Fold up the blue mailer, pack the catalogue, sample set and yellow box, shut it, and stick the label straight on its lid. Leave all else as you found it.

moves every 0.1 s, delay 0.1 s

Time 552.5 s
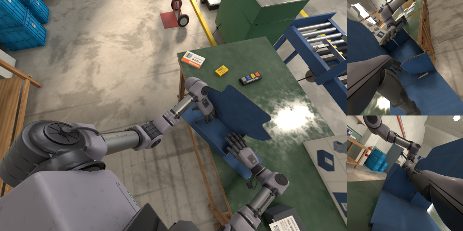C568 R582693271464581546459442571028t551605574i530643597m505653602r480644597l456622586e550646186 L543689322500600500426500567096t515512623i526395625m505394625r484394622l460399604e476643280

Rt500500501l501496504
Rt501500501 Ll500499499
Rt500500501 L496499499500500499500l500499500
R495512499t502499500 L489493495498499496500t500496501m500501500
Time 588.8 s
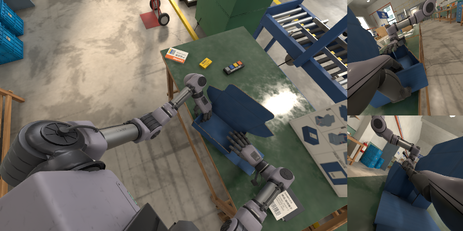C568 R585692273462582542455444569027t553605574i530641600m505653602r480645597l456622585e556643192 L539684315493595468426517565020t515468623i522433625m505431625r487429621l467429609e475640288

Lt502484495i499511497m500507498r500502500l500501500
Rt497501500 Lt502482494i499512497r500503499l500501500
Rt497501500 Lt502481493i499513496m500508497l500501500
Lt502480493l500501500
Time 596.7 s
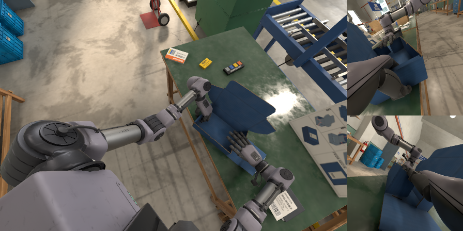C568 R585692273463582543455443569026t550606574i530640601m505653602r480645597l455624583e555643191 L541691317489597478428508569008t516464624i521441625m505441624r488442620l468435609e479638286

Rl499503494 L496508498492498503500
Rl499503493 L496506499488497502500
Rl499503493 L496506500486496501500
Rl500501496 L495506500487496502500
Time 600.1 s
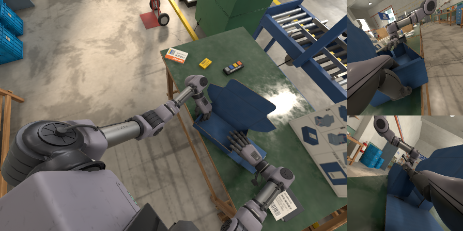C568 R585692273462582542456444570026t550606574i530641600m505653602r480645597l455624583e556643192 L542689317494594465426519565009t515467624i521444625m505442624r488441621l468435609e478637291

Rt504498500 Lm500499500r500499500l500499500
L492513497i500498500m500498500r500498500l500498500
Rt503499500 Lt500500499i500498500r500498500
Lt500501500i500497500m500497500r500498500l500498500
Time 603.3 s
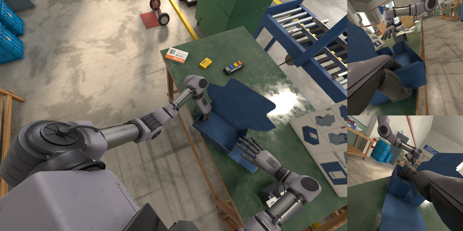C568 R595678259470591527445460574028t555604574i530641600m505653602r480645597l455624583e560642185 L540689316491594468423513562016t515469624i522438625m505438626r488437621l468436609e476639288

R503496493t501500500 Lt500501500i499505500m500499500r500498500l501504500
Ri500500499 Lt500499500i500502500m500501499r500499500l501504500
Rt499500500 L499501500500500500500t502485495i499507497m500506497r500501500l500499500
Ri500500499 Lt504470488i499514494m500510496r500503499l500501500
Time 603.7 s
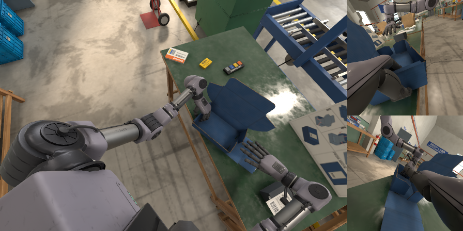C568 R597676255473593525444464574027t557604574i530640601m505653602r480645597l455624583e562642180 L540689316491595469422513562013t515469625i521442626m505440625r488438621l469439609e476639288

Ri501504495 Lt505461481i498519491m500511495r500505498l500502500
Lt505465482l500502500
R501500501 Lt504470484i498520491m500510496l500502500
R502499501 Lr500501500l500502500
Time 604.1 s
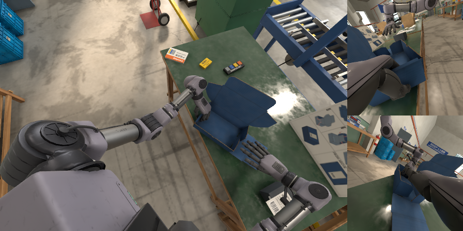C568 R597676255472593525444464574027t555604574i530640601m505653602r480645597l455624583e562642180 L540689316491595470422513562003t516461623i521443625m505443624r488442620l469440609e476639288

hold
Ll500502500
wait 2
L500505500498500503500t502476489i499515493m500508496l500502500
L501508500496501506500t501483493i499512495m500506497
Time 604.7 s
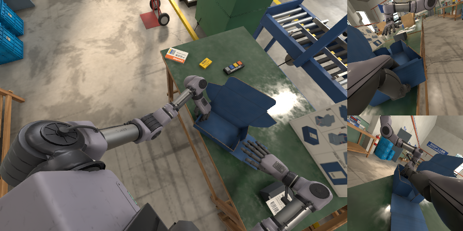C568 R598675255472593525444464574028t555604574i530640601m505653602r480645597l455624583e562641181 L540689316491595470422513562003t515461623i521443625m505443625r488442620l470443609e476640288

L501510501494501508500t500487495i499510496m500504498
L499513500494500509500t501488496i499508497r500499501
Lt501490497i499507498m500503499l500501500
L496512497495499505500t500492497
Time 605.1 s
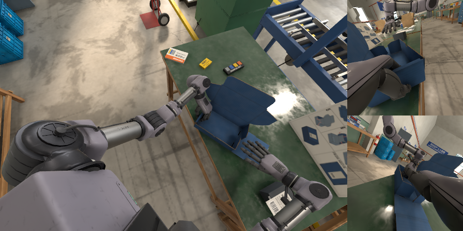C568 R598676255473593525444464574028t555604574i530640601m505653602r480645597l455624583e562641181 L541690317485593467423509563004t516462623i521442625m505443625r488443620l470444609e481636290

Lt499493498i500506498
R499500500 L495512497t499494498m500502499l500501500
Li500505498
Lt499494498
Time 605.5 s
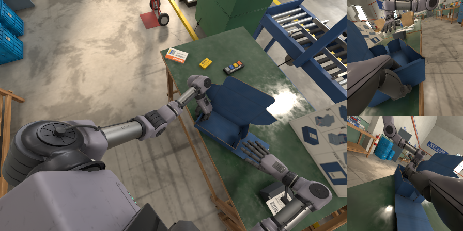C568 R598676255473593525444464574028t555604574i530640601m505653602r480645597l455624583e562641181 L541690317484593467423509563005t517463623i521442625m505443625r488443620l470445609e481636290

Lt499491497i499506498m500503499l500501500
L495508497496498502500t501480492i499513495m500506498r500501500l500502500
L494505497498498499500t503468484i498519492m500509496r500502500l500503499
L494501497499498497500t503468483i498519491m500510496
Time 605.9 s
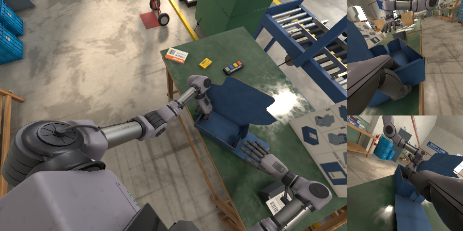C568 R598676255473593525444464574028t555604574i530640601m505653602r480645597l455624583e562642181 L541690317484593468423509563005t517463623i521442625m505443625r488443621l470446609e480636290

L495498496500499496500t503468483i498520491r500503499l500503499
L498498498500499497500i498522490m500511495l500501500
L500498500
hold
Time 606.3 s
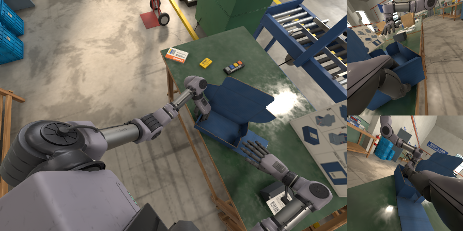C568 R598675255472593525444464574028t555604574i530640601m505653602r480645597l455624583e562641181 L539689316491595469422513562003t517461623i521442625m505444625r488445620l471447609e476639288

hold
hold
Rt511492505i500498502m500498503r500499501
Rt523467520i498487512m500487511r501494506l500498502
Rt514438538i498479516m500471519r502482515l502492509
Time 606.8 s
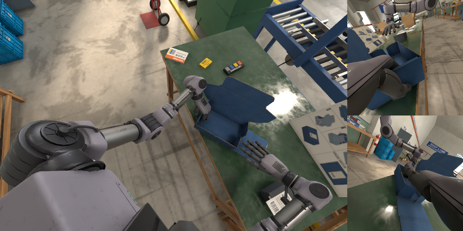C568 R598675255472593525444464574029t558602575i530640602m505653602r480645597l455624583e562641181 L539689316491595469422513562003t517461623i521442625m505444625r488445620l471447609e476639288

Rt479416545i497472518m500466518r503477518l503488513
Rt441416529i498479511m500469511r503472516l503486513
Rt450448513i499489505m500481505r502480509l503486511
Rt472471499r501487505
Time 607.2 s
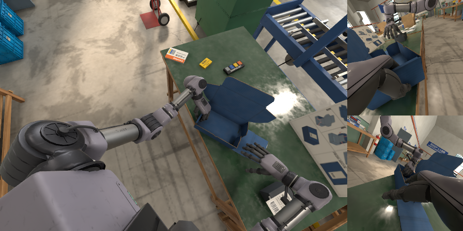C568 R598676255472593525444464574080t549516625i526608624m505616624r483620617l458612596e562641181 L539689316491595469422513562003t517461623i521442625m505444625r488445620l471447609e476639288

Rt487489497m500497500l501494504
hold
Rl500499501 B500505495
B499514487
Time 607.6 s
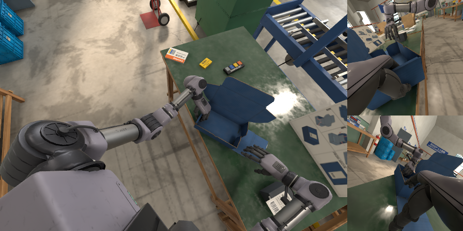C568 R598676255472593525444464574096t518489624i526605625m505607625r484607622l460603603e562641181 L539689316491595469422513562003t517461623i521442625m505444625r488445620l471447609e476639288

B498524478
B497533469
B497541461
B497548455
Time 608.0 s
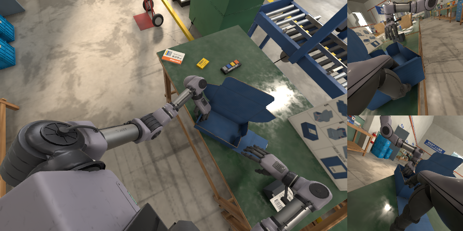C568 R598675255472593525444464574096t515488623i526605624m505606625r484607622l460602603e562641181 L540689316491595469422513561003t517461623i521442625m505444625r488445620l471447609e476639288

L500500501 B497555449
B497561442
B497564439
B497566438
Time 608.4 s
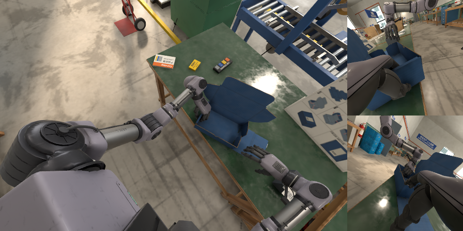C568 R598675255473593525444464574096t515488623i526605624m505606625r484607622l460602603e562641181 L540689316491595469422513561003t517461623i521442625m505444625r488445620l471447609e476639288

R501500500 B497567437
Lt503470484i498523489m500512494r500501500l499501500 B497567436
Ll499501500 B497565439
Ll499501500 B497563441
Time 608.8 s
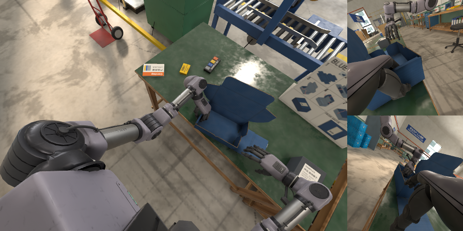C568 R598676255472593525444463574096t515488623i526605624m505606625r484607622l460602603e559641181 L540689316491595469422513562003t517461623i521442625m505444625r488445620l471447609e475639290

Lr500502500l499501500 B497557446
Ll499501500 B497551451
Ll499501500 B497544458
Lr500502499l499500500 B497536466
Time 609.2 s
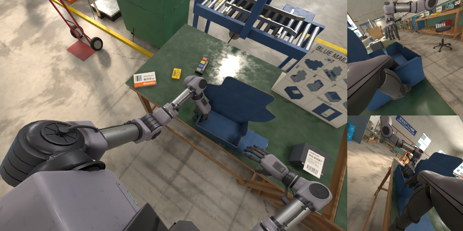C568 R598676255472593525444463574096t515488623i526605624m505606625r484607622l460602603e560641181 L539689316491595469422513562003t517461623i521442625m505444625r489445621l471447609e476639290

Lr500503499l499500500 B498528473
B498518483
Lr500502500l500501499 B499508492
hold
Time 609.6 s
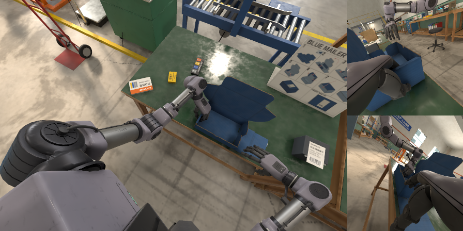C568 R598676255472593525444463574096t515488623i526605624m505606625r484607622l460602603e562641181 L539689316491595469422513561003t517461623i521442625m505444625r489446621l471447609e476639288

hold
Lr500503499
hold
hold
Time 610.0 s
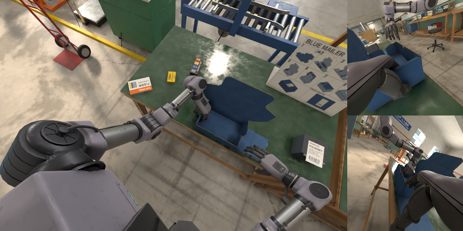C568 R598676255473593525444464574096t515488623i526605624m505606625r484607622l460602603e562641181 L540689316491595469422513561003t517461623i521442625m505444625r489446621l471448609e476639288

hold
R491500490500506500500 L505500499500506500500
R481500480500511500500 L509500497500511500500
R476501474500513500500 L511500495500513500500
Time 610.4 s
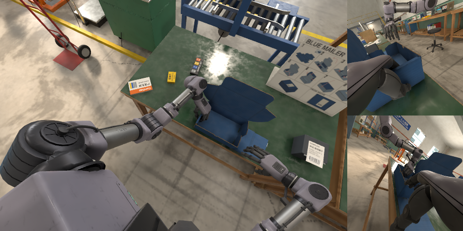C568 R597675254473593526446464576096t515488623i526605624m505606625r484607622l460602603e561643177 L540689316490595469424513564003t517461623i521442625m505444625r489446621l471448609e478638288

R477500475500513500500 L511501496500513500500
R477500477500513500500 L511499498500513500500
R477500477501513501500 L511499497500513500500
R476501476501513501500 L511500497501514500500
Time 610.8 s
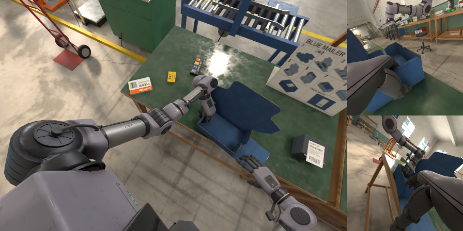C568 R587676243480593530462465585096t515488623i526605624m505606625r484607622l460602603e549646155 L545689315484594471438513577003t517461623i521442625m505444625r489447621l471448608e488630292

R478500477500512500500 L511499496501513500500
R487500487500507500500 L506499498500507500500
hold
hold
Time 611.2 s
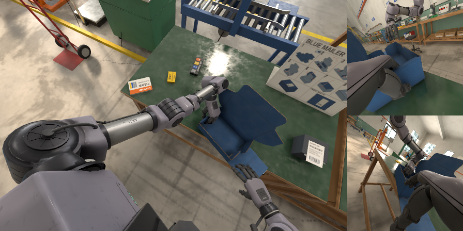C568 R578676234485593533477464590096t515488623i526605624m505606625r484607622l460602603e541643137 L549689313480594474452514587003t517461623i521442625m505444625r489446621l471448608e499618296

L500500501501500500500
hold
hold
Lt501474488i498519492m500508496r500504498
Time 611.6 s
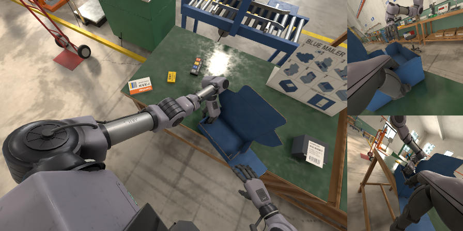C568 R578676235484593533477464590096t515488623i526605624m505606625r484607622l460602603e541643137 L549689314479595475452513587003t517461623i521442625m505444625r489446621l471448609e499618296

Lt500480491i499511496m500507496r500503499
Lt499499501i501491503m500493501r500495502l499496501
Lt498528504i502475503m500476503r498475505l496484503
Lt498542502i504455498m500455501r497462503l493467501
Lt500541500r497464500l493465497
Lt500525497i502479496r497471496l493469492
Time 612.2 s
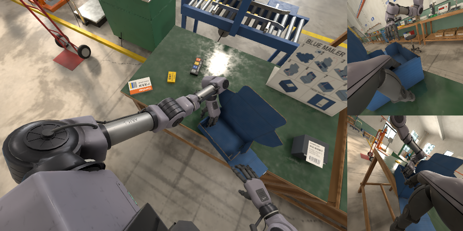C568 R578676235484593533477464590096t515488623i526605624m505606625r484607622l460602603e541643137 L549689314479595475452513587068t515492627i525407627m505410628r486416626l466423611e499618296

Lt500514497m500490498
Li500498500l498491496
hold
Ll500498499
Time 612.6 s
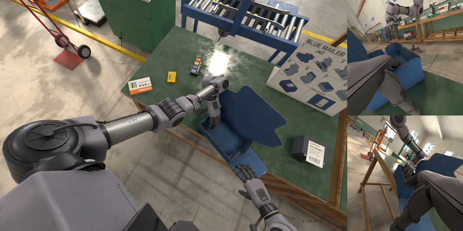C568 R578676235484593533477464590096t515488623i526605624m505606625r484607622l460602603e541643137 L549689314479595475452513587096t515511624i526394624m505395626r484395622l461400604e499618296

R504500501499500499500 L502500500501499499500
R517503506496498497500 L505499502506495496500
R528505511492496496500 L508498503510492494500
R535504513490495495500 L509498504512489493500
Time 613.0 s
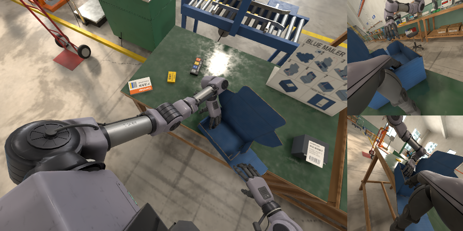C568 R583677236486595529474468591096t515488623i526605624m505606625r484607622l460602603e542644140 L550689314484597480449509585096t515512623i526396625m505394626r484394622l460398603e496622293

R539502513490495494500 L511498505513488492500
R540501514490495494500 L510502503512490492500
R540501516490495494500 L509508502510491493500
R537503519489495493500 L505513503506494496500
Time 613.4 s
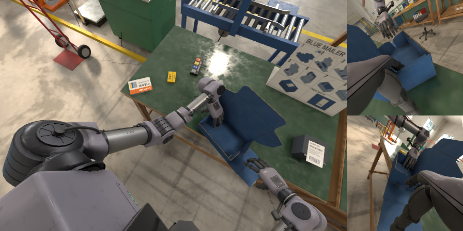C568 R600678242492599514465484592096t515488623i526605624m505607625r484607622l460602603e552646161 L555689316497600496436501577096t515512623i526396625m505394626r484394622l460398603e490634283

R534506521488494493500 L501516502
R517515518492494495500 L499514501
R499526512497495497500
R482526508499495498500
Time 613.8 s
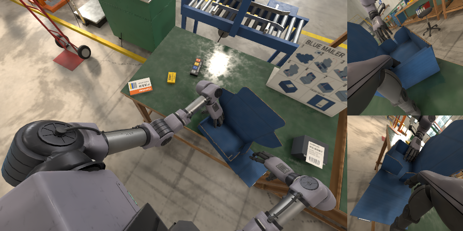C568 R611683249499600501456499590096t515488623i526605624m505607625r484607622l460602603e559643183 L557692317503600498434503575096t515512623i526396625m505391623r484394622l460398603e488636281

R473516511499493499500 L498511497502499503500i500498499m500504503
R470507515500493500500
R468502516500495500500 Li500497499m500505503
R471500519 Lm500505504
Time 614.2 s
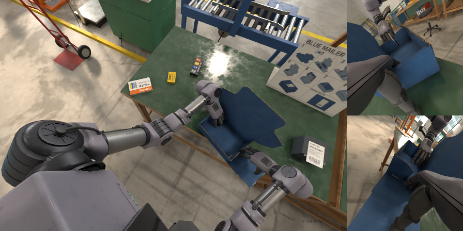C568 R600690255500600500448500585096t515488623i526605624m505606625r484607622l460602603e551646190 L557692317503600498434504575096t515513623i526397625m505392624r484394622l460398603e488636281

R476500524
R487500526 L497511498m500505504
R497499525 Li500501500
R502499516l500502499 Lm500506503
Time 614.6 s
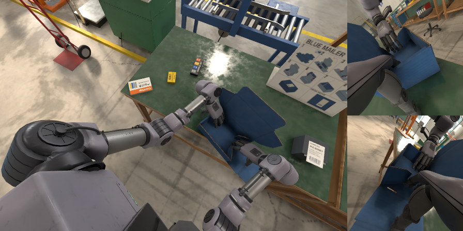C568 R591690266500600500447500585096t515488623i526605625m505606625r484607622l461601604e543646199 L557692318504600498434504575096t515513623i526393624m505391625r484394622l460398603e487636281

hold
Lt500499500m500507503
Rl500502499 Lm500507503
hold
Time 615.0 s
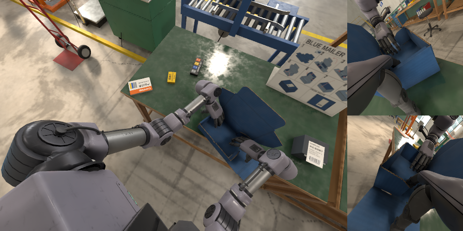C568 R592689269500600500447500585096t515488623i526605625m505606625r484607622l460602603e543644203 L557692317504600498434505575096t515513623i526394624m505392625r484394622l460398603e487636281

R500499498t500502500i500499500m500498500r500498500l500499500 Lm500508503
R495491493504501502500t500501500m500499500r500499500l500499500
R490480486508502503500t500504501i500498500m500499500 Lt500498501
R492467483512503504500i500497501m500496500r500497500l500498501 Lm500509503
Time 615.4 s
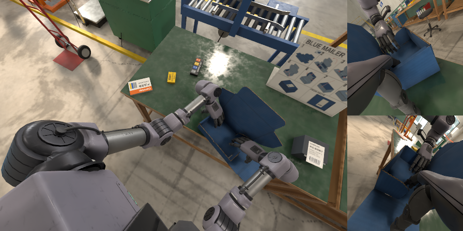C568 R590686267498600504448495585096t515489623i526604625m505605625r484605622l460601603e542645201 L557692317504600497434505575096t515513623i526394624m505392625r484394622l460398603e487636281

R497456483516503504500t500506501i500496501m500498500r500499500l503486506 Lm500509503
R497463474519502504500t500508501i499494501m500496501r500497500
R491480461520502503500t500510500i499492500m500494500r500495500
R484501453519502502500t500510500i499491500m500491500r501491500l501496501 Lt499498500m500510503
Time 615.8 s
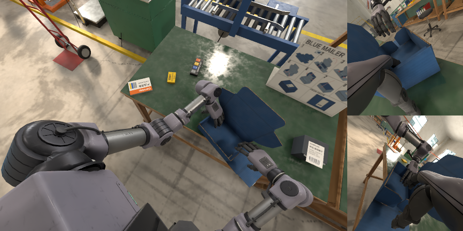C568 R588671259495596529452472583087t515497624i525598626m505601626r484602622l463589609e544649181 L557692317504600497434505575096t515513623i526394624m505392625r484394622l460398603e487636281

R481516450518502502500t500505500i499490500m500490500r501490500
R481526452515502501500t500505500i500496500m500490500r501489500
R482531455513502501500i500497500m500495500r500496500
R481534454513502501500t500502500i500501500m500500499r500496500 Lt500498501
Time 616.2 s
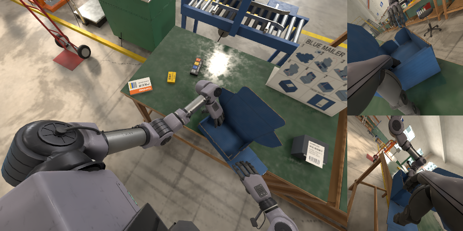C568 R580678239495586551455452575068t515506624i524588626m505589625r485590622l464586609e542645142 L557692317504600497434505575096t514512623i526394624m505393625r484394622l460398603e487636281

R482530454514502500500t500511500i500495500m500498500r500497500 Lt501497501m500510503
R489520467510502500500t500501500i500499500r500498500
R497507487t500505500i500498500r500499500
Rt500495500i500501500 Lt501498500
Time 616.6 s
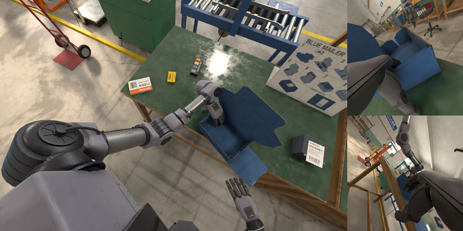C568 R574688224497576565457440568060t515511624i524586626m505587625r486587622l464586609e541634122 L557692317504600497434505575096t515511623i526394624m505394625r484394622l460398603e487636281

Lt501498500
Lt501497500
Lt501497501
R499500499 Lm500510503
R499500498
hold
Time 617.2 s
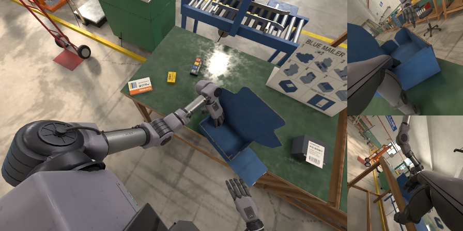C568 R574688224496576565457440568063t515508624i524586626m505586625r486587622l464586609e541634122 L557692317504600498434504575096t515510623i526394624m505393625r484394622l460398603e487636281

hold
hold
Lm500511503
Lt500497500
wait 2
Lt500498500
hold
Lt500499500
hold
Lt500499500
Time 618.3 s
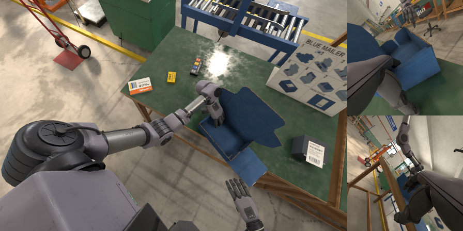C568 R574688224496576565457440568063t515508624i524586626m505586625r486587622l464586609e541633121 L557692317504600498434504575096t516508623i526394624m505393625r484394622l460398603e487636281

hold
Lm500511503
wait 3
R503524496503499499500t500501500m500499500r500499500
R506548493506499499500t500503500r500498500l500499500
R506555493508499499500t500511500i500496500m500497500
R509552494507498498500t500501500i500498500m500499500l500499500
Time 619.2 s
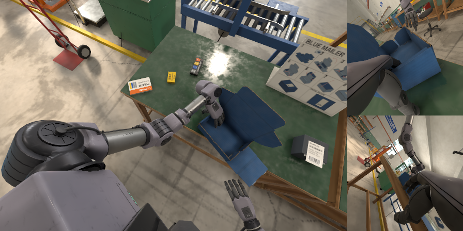C568 R576698223496573568456438564062t515508624i524586626m505586625r486586622l464586609e540638128 L557692317504600498434504575096t515509622i526394624m505394625r484394622l460398603e487636281

R516544501505499498500t500503500m500498500
R523532510503499499500t500495500m500501500 Lt501499501
R529517517m500501500
R531502521m500501500
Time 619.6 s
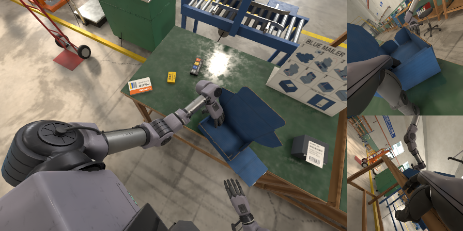C568 R583716224496566575453432557056t515512625i524584626m505584625r486585622l464585609e547645149 L557692317504600498434504575096t515509623i526394624m505394625r484394622l460398603e487636281

R521487514498498500500
R510474506498497499500m500499500
R502469500498496499500
R500467501498496499500
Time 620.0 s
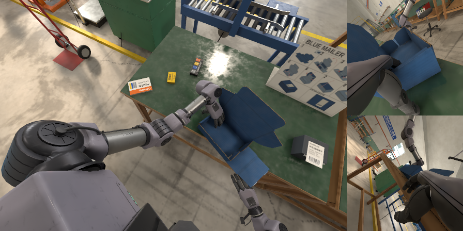C568 R592711231495567574451433556060t515509625i524584626m505585625r486585622l464585609e554644155 L557692317504600498434504575096t516508623i526394624m505394625r484394622l460398603e487636281

R502467506499495499500
R504469510499495499500
R506471513498495500500r500500499 Lt500499500
R505471515498495501500 L496512499
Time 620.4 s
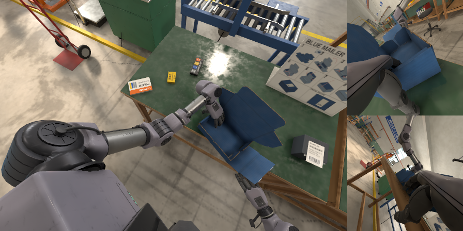C568 R593697234491569572446436554059t515509625i524584626m505584625r486584622l464585609e554643149 L557692317504600498434504575096t516509623i526394624m505394625r484394622l460398603e487636281

R503471518497496503500m500501500
R501473519496498505500r500501500 Lm500510503
R500474520495499507500m500502500
R499474521494500509500i500501500
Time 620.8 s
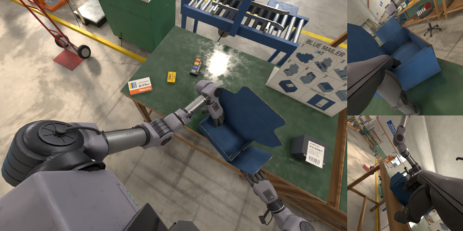C568 R594686240484572568444437554059t515509625i524584626m505583625r486584621l464585609e557642152 L557692317504600498434504575096t516509623i526394624m505394625r484394622l460398603e487636281

R499475522493500510500m500503500
R498476522492500510500t500499500m500503500l500501500
R497477523493500510500m500503500
R496480522494499509500m500503500
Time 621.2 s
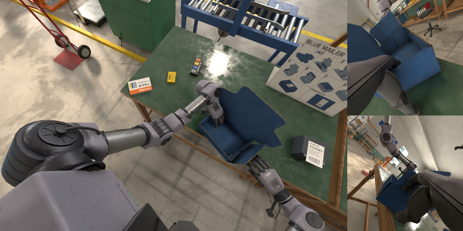C568 R594673251473576559454435561060t515509625i524585626m505585625r486585621l464585609e559643159 L557692317504600498434504575096t516509623i526394624m505394625r484394622l460398603e487636281

R493488520496499505500
R489496519498499502500m500499500
R486504517i500502500
R487508516t500501500i500502500l500499500
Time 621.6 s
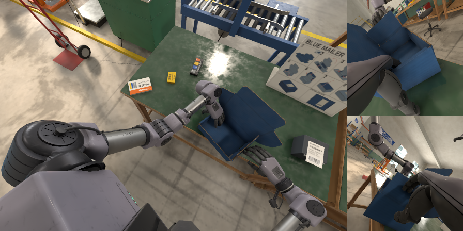C568 R591668260465577554459436565061t515509625i524582626m505587625r486585621l464586609e558644169 L557692317504600498434504575096t516509623i526394624m505394625r484394622l460398603e487636281

R488510514497500497500m500498500
R490510512493500495500i500502500r500499500l500498500 Lt499499500m500509503
R490511511491500494500t500502500i500500499m500499500
R491512509489500493500t500509500i500494500m500498500r500495500l501496500
